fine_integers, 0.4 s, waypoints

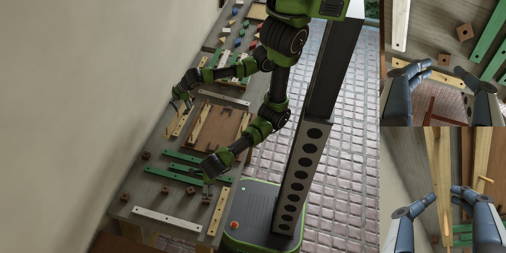R 514 -10 936, 0 0 -100, -100 9 0, 25, tips 0 -21 143, 12 22 146, -12 22 146. L 262 428 931, 5 8 -100, 19 -98 -7, 42, tips 0 30 146, 12 -29 146, -12 -28 146. Base. Camera 62 1356 2231, 20 -68 -70, -96 -29 0
51418,-977,93647,21233,-23141,0,2537,0,-2072,14329,1151,2180,14562,-1151,2170,14555,26182,42809,93139,-30530,-2936,-904,4188,0,3033,14561,1151,-2890,14644,-1151,-2840,14613,0,0,0

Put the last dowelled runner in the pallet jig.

35402,-4013,94846,21483,-22703,-367,1041,0,784,12918,1151,-394,13563,-1151,-293,13569,26190,42791,93141,-30522,-2932,-904,4194,0,3016,14561,1152,-2864,14639,-1151,-2765,14604,0,-1,5
